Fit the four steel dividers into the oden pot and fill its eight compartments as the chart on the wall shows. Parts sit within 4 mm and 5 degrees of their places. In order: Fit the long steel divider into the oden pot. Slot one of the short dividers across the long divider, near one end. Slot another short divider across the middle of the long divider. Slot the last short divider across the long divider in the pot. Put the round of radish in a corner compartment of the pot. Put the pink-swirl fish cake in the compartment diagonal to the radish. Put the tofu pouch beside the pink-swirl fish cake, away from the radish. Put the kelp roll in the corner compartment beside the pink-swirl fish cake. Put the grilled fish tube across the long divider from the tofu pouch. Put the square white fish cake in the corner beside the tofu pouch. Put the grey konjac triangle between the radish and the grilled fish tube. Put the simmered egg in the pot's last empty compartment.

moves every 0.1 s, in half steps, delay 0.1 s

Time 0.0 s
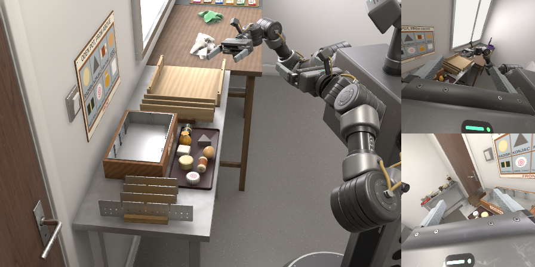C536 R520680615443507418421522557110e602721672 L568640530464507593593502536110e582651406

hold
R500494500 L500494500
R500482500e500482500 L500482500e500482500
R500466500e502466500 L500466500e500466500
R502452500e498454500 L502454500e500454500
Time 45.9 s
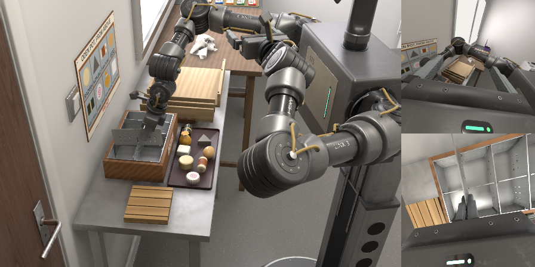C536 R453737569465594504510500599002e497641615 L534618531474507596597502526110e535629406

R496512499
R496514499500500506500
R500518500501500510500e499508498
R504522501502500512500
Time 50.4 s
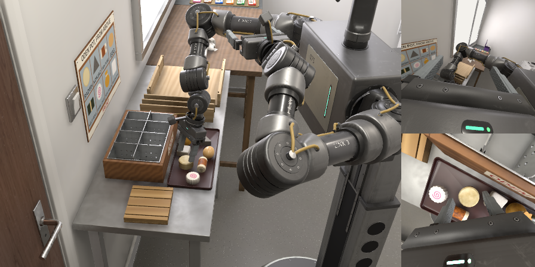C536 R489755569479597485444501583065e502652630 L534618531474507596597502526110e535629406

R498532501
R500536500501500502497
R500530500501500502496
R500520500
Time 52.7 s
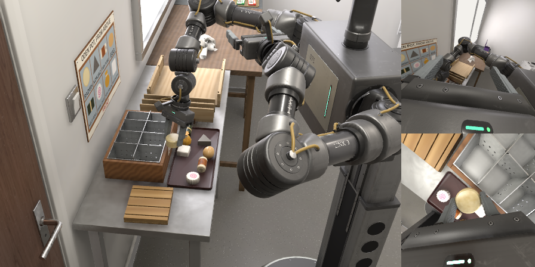C536 R474736566484597479421500561053e503638630 L534618532474507596597502526110e535629406

R410496485500462500500e481492451
R406502487500464500500
R404504487500464500500
R411506487500464500500
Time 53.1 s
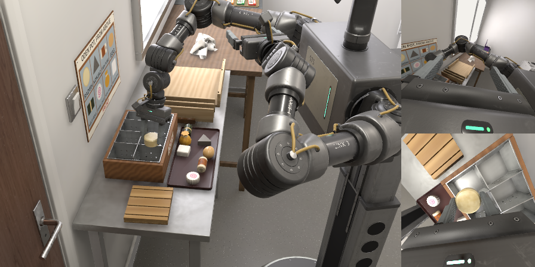C536 R455735563491597476407501537053e498638618 L534618531474507596597502526110e536629406

R417506489501466502500
R426504491501472502500
R448502493501480502500
R467500495501488502500
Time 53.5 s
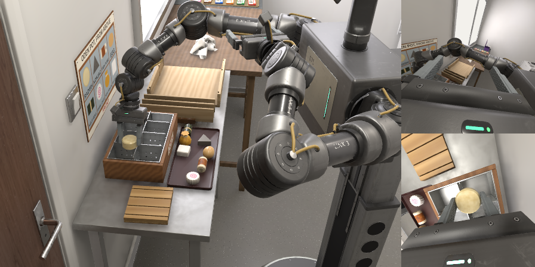C536 R438736561497597474401501515053e494643601 L534618531474507596597502526110e536629406

R483500499501494502500e497516476
R492500502
hold
R500500500500500500500
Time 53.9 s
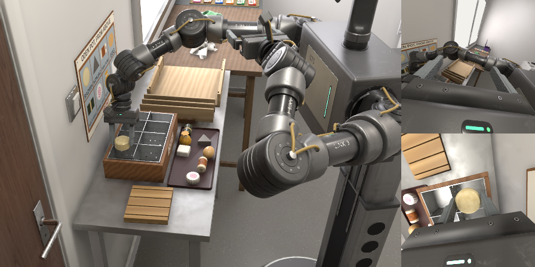C536 R435736561498597474401500511053e494645598 L534618531474507596597502526110e535629406

hold
hold
hold
hold
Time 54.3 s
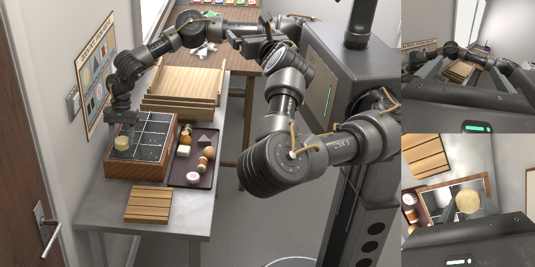C536 R435736560498597474401500510053e494645598 L534618531474507596597502526110e535629406

R501512502
R500528500
R501552498
R499568498
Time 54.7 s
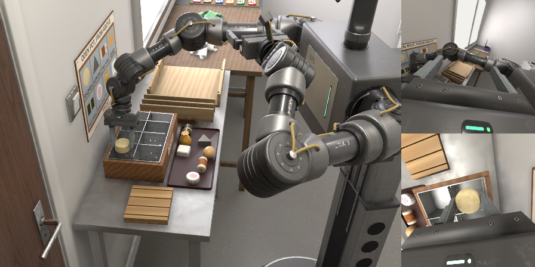C536 R435742560498597474401500510053e494649596 L534618531474507596597502526110e535629406

R500572500
R498560499
R500540500
R502526499
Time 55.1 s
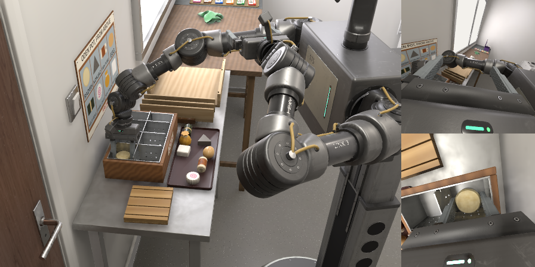C536 R435755560498597474401501510053e495660591 L534618531474507596597502526110e535629406

R500512500
R500506500e505516494
hold
hold
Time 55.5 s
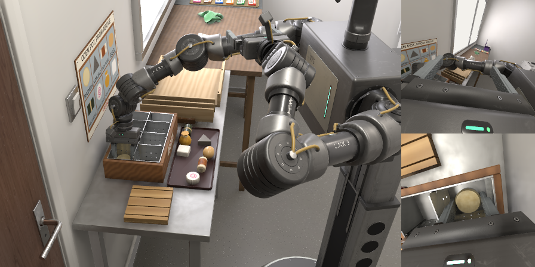C536 R435757560498597474401500511053e495663590 L534618531474507596597502526110e535629406

R500500500500498500500
hold
hold
R502500499500500500503
hold
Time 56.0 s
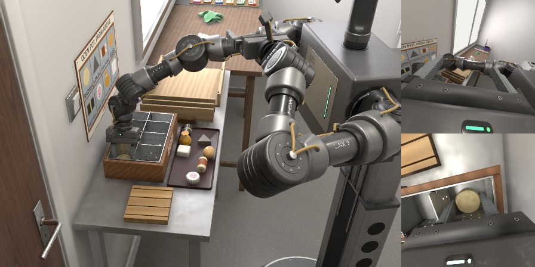C536 R435757560498597474400500510053e495663590 L534618531474507596597502526110e535629406

hold
hold
hold
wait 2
R500492500
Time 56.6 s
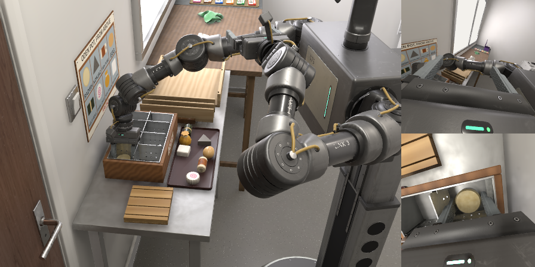C536 R435757560498597474400500510056e495663590 L534618531474507596597502526110e535629406

R500480500
R498458501
R499440502
R501428502
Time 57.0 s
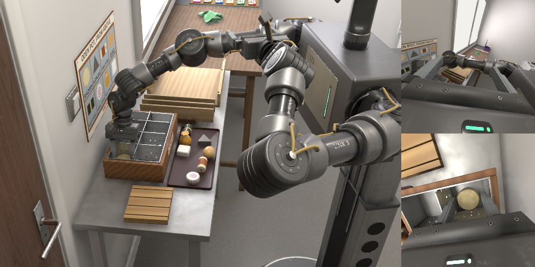C536 R435749560498597474400500510056e494656594 L534618531474507596597502526110e535629406

R508424498
R543436491e503448564
R581454484e511460591
R601472482e518474588
